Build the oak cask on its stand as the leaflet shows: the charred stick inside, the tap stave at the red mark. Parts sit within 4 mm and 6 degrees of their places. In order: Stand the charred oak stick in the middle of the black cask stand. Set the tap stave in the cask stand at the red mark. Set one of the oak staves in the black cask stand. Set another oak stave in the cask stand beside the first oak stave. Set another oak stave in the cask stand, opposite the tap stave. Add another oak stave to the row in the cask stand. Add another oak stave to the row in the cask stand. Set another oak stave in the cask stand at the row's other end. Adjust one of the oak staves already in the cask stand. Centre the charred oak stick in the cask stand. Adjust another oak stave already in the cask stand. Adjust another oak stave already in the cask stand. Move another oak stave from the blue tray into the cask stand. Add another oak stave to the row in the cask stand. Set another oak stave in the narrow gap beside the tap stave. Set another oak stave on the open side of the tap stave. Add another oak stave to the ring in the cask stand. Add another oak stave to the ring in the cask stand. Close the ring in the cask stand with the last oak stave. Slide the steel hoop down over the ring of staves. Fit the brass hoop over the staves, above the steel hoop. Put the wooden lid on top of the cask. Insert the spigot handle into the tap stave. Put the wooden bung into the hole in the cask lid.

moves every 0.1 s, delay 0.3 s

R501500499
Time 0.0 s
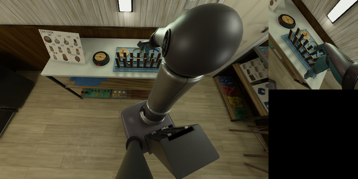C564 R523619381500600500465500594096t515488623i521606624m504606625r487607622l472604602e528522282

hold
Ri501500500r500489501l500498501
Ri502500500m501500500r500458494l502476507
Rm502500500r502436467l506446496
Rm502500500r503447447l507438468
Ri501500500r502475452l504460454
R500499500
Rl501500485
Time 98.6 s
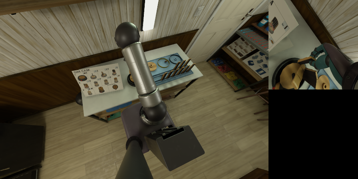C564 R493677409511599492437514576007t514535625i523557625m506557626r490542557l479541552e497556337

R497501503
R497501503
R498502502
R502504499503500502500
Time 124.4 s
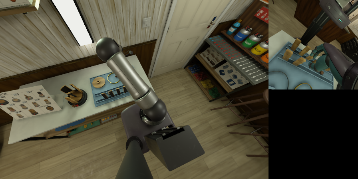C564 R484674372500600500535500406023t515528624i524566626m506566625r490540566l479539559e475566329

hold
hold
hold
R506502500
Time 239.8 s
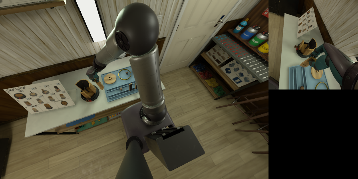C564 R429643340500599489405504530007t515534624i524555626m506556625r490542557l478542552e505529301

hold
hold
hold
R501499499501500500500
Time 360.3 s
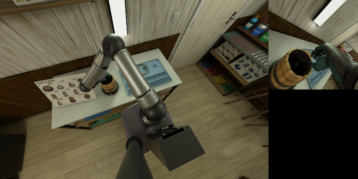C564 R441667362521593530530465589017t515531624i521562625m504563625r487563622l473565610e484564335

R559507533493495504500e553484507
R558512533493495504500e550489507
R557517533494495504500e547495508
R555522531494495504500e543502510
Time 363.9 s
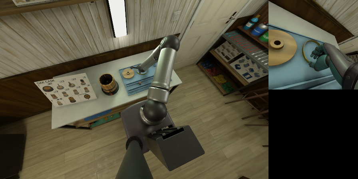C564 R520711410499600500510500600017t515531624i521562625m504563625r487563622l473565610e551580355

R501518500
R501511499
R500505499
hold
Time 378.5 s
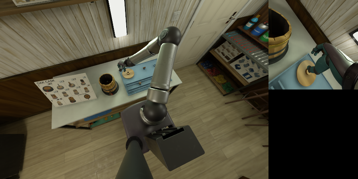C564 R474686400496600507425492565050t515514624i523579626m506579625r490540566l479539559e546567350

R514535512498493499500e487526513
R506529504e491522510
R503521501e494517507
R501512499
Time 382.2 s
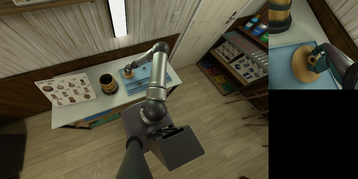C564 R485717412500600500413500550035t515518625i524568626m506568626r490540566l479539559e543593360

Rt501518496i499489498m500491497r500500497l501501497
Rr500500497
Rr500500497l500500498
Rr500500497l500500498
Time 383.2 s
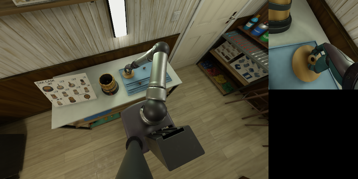C564 R485717412499600500413500550031t515521624i524568626m507568625r490540558l479540553e543594360

R500471499
R500463497
R497455490r500501499
R493449483e496453484
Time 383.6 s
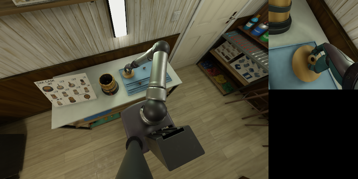C564 R485714411500600500413500550031t515521624i525568626m507568625r490541557l478541552e543592360

R488446473500500499500e497449480
R486446466e497448476
R484447461e494448473
R484447460e491449469
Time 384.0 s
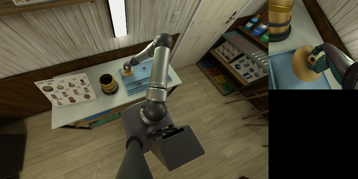C564 R484699408500600500413500550031t515521624i525568626m507568625r490542556l478541551e542579356

R484447460e488450466
R484447460e485450462
R484448460e482451458
R483448459
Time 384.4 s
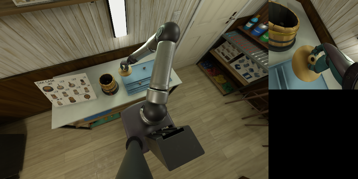C564 R478681396500600501413500550031t515521624i525568626m507568625r490542556l478541551e541561347

R481450459
R477453459
R467464461500499500500
R457479465
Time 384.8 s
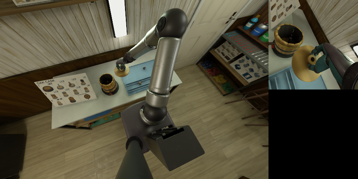C564 R473664383501600501413500550031t515521624i525568626m507568625r490542556l478541551e536545334

R448499473
R445515481
R445525487
R449528490
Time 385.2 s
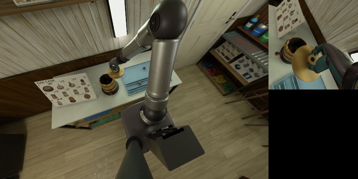C564 R461653371501600501413500549031t515521624i525568626m507568625r490542556l478541551e527534319

R458528492500500500500
R469527494
R482523496
R492518498t503519496i498490497m499492498r500501500e498518520
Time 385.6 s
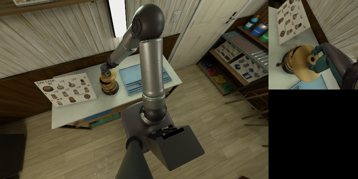C564 R443661366501600500413501549031t515521624i525568626m507568625r490542556l478541551e514538324

R499510499
hold
hold
R501499499
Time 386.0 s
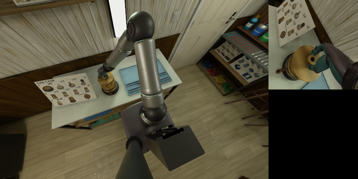C564 R436669365501600500413501549031t515522625i524568626m506568625r490542556l478541551e509546332

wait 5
R502499499
hold
hold
hold
R502500500501500501500
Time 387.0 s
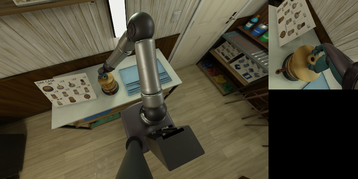C564 R436670365501600500413501549031t516522625i524568626m506568625r490543556l478541551e510547334

R502501502501500503500
R503503502t501519495
R503505502
R502506500
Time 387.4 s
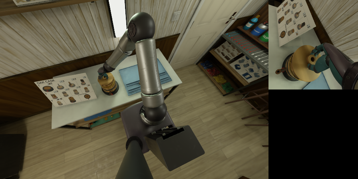C564 R436670365500600501413500549031t516522625i524568626m506568625r490543556l478541551e510547334

R501507499
R501506499
R501505499
R501503500
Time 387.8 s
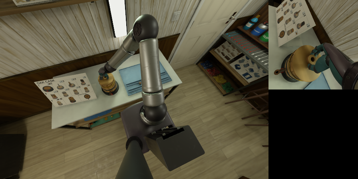C564 R436672366498600501413498549031t516522624i524568626m506568626r490543556l478541551e515551339

R501503499
hold
hold
hold
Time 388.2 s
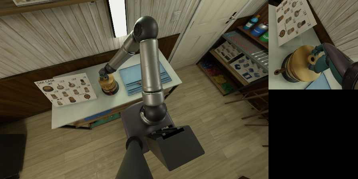C564 R436674365498600501413498549031t516522624i524568626m506568626r490543556l478541551e515553341

Rt500509499i499495499m500496499
Rt500500501i500500501m500499500
Rt500498500i500502500m500502500
Rt500496500i500504500m500504500
Rt500490499i500512499m500512499r500499502l500499501
Rt500490499r500498504l501497503
R502501499t500490499i500507499m500507499r500499503l500498505
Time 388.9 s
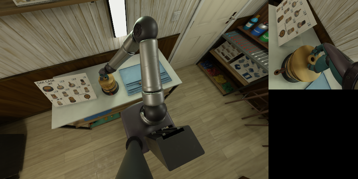C564 R436674366499600501413498549034t515520625i524569627m506569626r490543556l478541551e515553341

Rt500493500r500499506l500499503
R502497499i499499500l500500502
R501490499r500499505l501500502
R501483499t499499500r500500502
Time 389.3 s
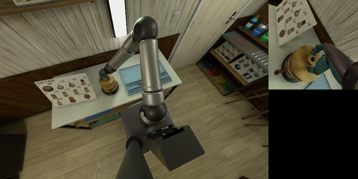C564 R436675366499600501413498549053t515512624i524580626m506580625r490541559l479539554e515553341

R501477499t500505500r500500502
R501476499t500506501l500500502
R501479499
R501486499t500503500l500500502
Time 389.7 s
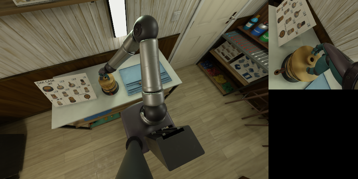C564 R436672365498600501413498549057t515508624i523579625m506580625r490540565l479539557e515551339

R501492499
R502497500
hold
hold
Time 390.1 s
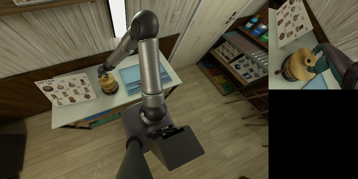C564 R436665365498600501413498549051t515514625i523579626m506580625r490541566l479539559e513545332

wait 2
R501499499t500497501i500504501m500495499
Rt499489501i497513501m499483489
Rt500480501i495521500m499470472
Rt500478498i494521497m500469458
Rt500484497i494514497m501483464
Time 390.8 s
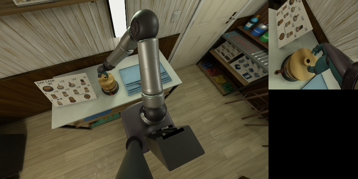C564 R436665366498600501413498549051t515514624i523580626m506579625r490541566l479539559e512544331

Rt500492498m501493477
hold
Rm500499496
hold
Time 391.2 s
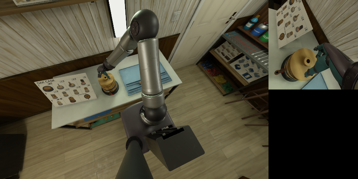C564 R436665365498600501413498549068t515491624i517602625m505545584r490541566l479539559e512544331

hold
R509499504500505500500t500516502i500483502
R518499510500511500500
R532499519500520500500t500514501i500485501e513496499
R542499526500527500500t500509500i500489500e515495497
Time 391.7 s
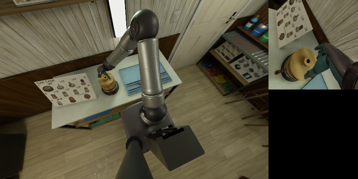C564 R436665366498600501413498549072t515488623i515606624m506543575r490541566l479539559e512544331

R551500532500532500500t500509500i500489500e514495497
R556503535500536500500t500511500i500489500e512496498
R559506536500538500500t500509500i500496500e509499501
R560510537500538500500t500498500i500498500
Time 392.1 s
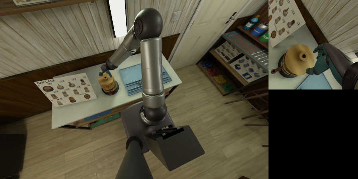C564 R444665371499600501424498565046t515505625i515587626m506543575r490541566l479539559e516543331

R559513537500538499500t500504499i500492499m500500498r500500499l500500499
R558517536500537499500t500502500i500498500m501500500r500499500l500500501
R557519536500537499500m500500501
R558520535500537500500t500502500m500500501r500500501l500500501
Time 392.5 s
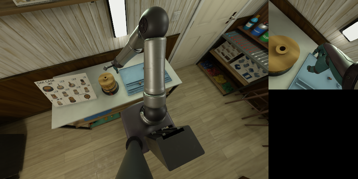C564 R463667383499600501458498591031t515514625i515578626m506543574r490541566l479539559e520543331

R557521536500537500500
R557521535500537500500
R557521535500537499500
R557521535500537500500
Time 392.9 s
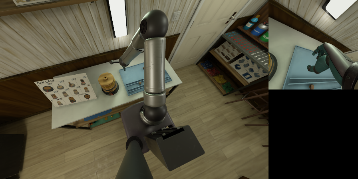C564 R482673396500600501500499600028t515516625i515576626m506543575r490540566l478539560e522547336

R557521535500537500500
R557521536500537500500
R557521536500537500500e514538525
R556521535500536500500e516542525
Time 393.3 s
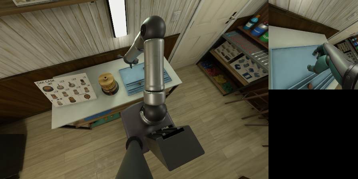C564 R501680408500600501542500591027t515517625i515576626m506543574r490540566l478539560e523555343

R554523533500535500500e516545524
R549526530500532500500e513549523
R536531522500524500500e509548520
R523534513500515500500
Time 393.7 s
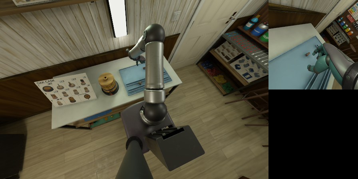C564 R520687421500600500577500564027t515517625i515576626m506543574r490540566l478539560e527567351

R510531505
R504523501
R500513499
R500506499
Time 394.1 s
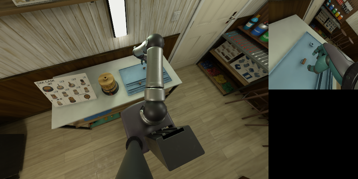C564 R534698429499600500593501538027t515517625i515576626m506543574r490540566l478539560e531582358

hold
hold
hold
hold
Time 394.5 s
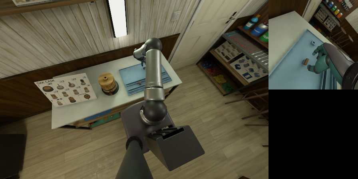C564 R535704430500600500593500536027t515517625i515576626m506543574r490540566l478539560e530587360

hold
hold
R499499499
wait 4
R500506500
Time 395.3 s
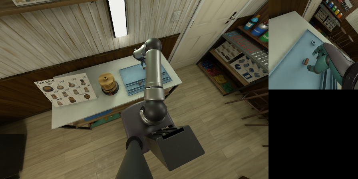C564 R534704430500600500593500536027t515517625i515576626m506543574r490540566l478539560e530588360

R500514500500501499500
R500523500
R500527499
R500524499
R500518499
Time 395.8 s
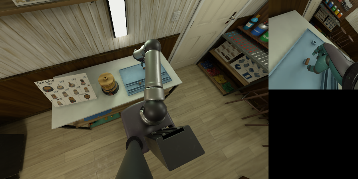C564 R534707430500600500594500535027t515517625i515576626m506543574r490540566l478539560e529589360

R500510499
hold
hold
Rt500505500i500494500
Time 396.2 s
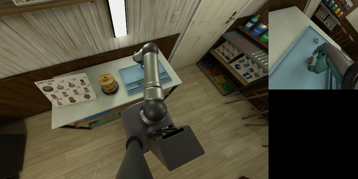C564 R534715430500600500594500535027t515517625i515576626m506543574r490540566l478539560e528596362

hold
Rt500505500i500494500
Rt500505500i500494500
Rt500504500i500494500
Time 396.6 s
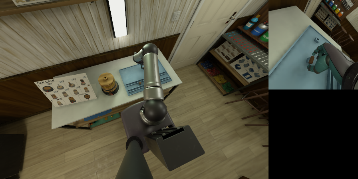C564 R534715430501600500594500535024t515519625i515574626m506543574r490540566l478539560e527597362

Rt500505500i500494500
Rt500503499i500496499
Rt500507498i501493498m500500498r500500498l501500498
Rt500509498i501491497m500500497r500500497
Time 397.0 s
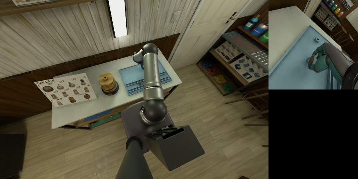C564 R534715430501600500594500535017t515524625i515568626m506543574r490540566l478539560e527597362

Rm500500497l501501497
Rt501510498i501491498m500500497r500500497
Rm500500497r500500497l501500497
Rm500500497r500500497l500500498
hold
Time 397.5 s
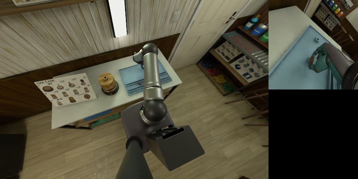C564 R534715430501600500594500535016t515524624i515567625m506543572r490540564l479539558e527597362

Rm500500497r500500497l500500498
hold
hold
R500491499m500500497r500501498l500501498
R500482499e505486497
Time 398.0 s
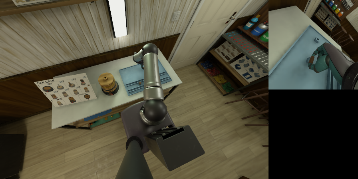C564 R534715430501600500594500535016t515524624i515567626m506543568r490540560l479540555e527597362

R500471499e505478496
R499465497i501490498m500501498r499501499l500501499e505472494
R491461489500501500500e500466492
R481460479e495461489
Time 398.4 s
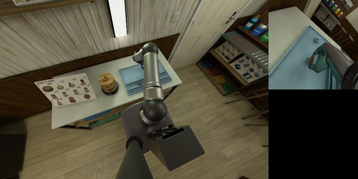C564 R534713430501600500594499535016t515524624i515567626m506544564r491541558l479540552e528595361

R469463468m500501500r500501499l500501499e488460487
R462468461500501500500e483461485
R458472457500502500500e481466485
R457473456
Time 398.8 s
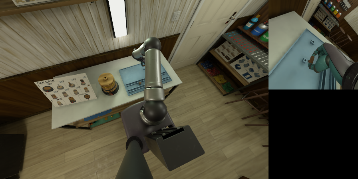C564 R532701427500600500594499534016t515524624i515567626m506545562r490542557l478541552e528584359

R457473456499502500500
R457473455
R457473455499502500500e482474482
R457473455e483476482
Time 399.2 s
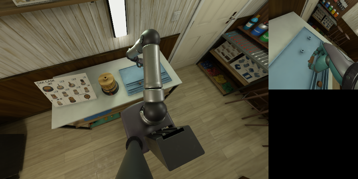C564 R518691414500600501594499533017t515524624i515567626m506545563r490542556l478542551e522571354

R457473456e484478482
R457473456500501501500e483479481
R457474456500502501500e483481481
R458473456e483482481
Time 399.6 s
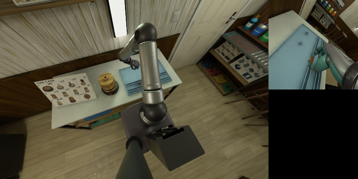C564 R504682399501600500595499531017t515524624i515567626m506545563r490542556l478542551e516561347

R458473456499502500500e483484481
R458473456e483486482
R457475456499502500500e482489482
R457477455e481491483
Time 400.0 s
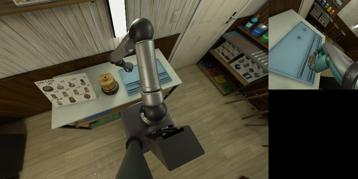C564 R489673385500600501596500530017t515524624i515567626m506545563r490542556l478542551e510554341

R456482454500502500500e479495485
R456486453e476499488
R455493453500502500500e473504491
R455500453e469509492
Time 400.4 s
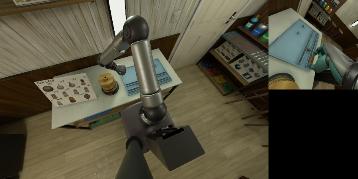C564 R474664370500600500596500528017t515524624i515567626m506545563r490542556l478542551e504550334

R455506453499502500500e466514493
R456512454e464518494
R463524460e460522492
R471539469500501501500e456523485
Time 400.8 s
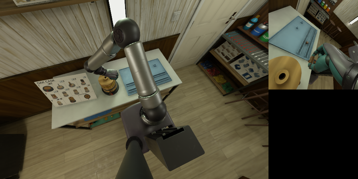C564 R458661354500600501597500526017t515524624i515567626m506545563r490542556l478542551e495550330

R484550481e455524480
R493555491e457524477
R499550497e462523478
R501543500t500509498r500501500e467521480
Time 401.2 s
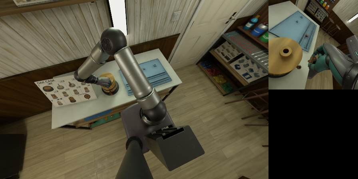C564 R445669341501600500597499524017t515524624i515567626m506545563r490542556l478542551e482557327

R501532500e476517484
R501522500e483513489
R501512500e491508494
hold
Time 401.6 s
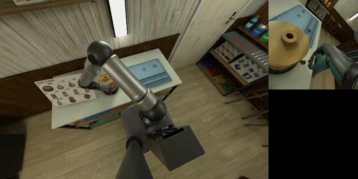C564 R443686338500600500597500524017t515524624i515567626m506545563r490542556l478542551e469564320

R502501500
hold
hold
hold
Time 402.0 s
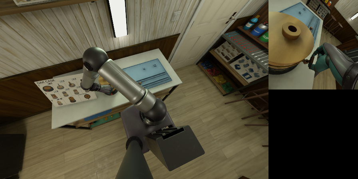C564 R443692339500600500597500524017t515524624i515567626m506545563r490543556l478542551e465568317

hold
R501499499
hold
R502502499499501499500
R503505499498502499500
R503508499
R503508500
R502507500
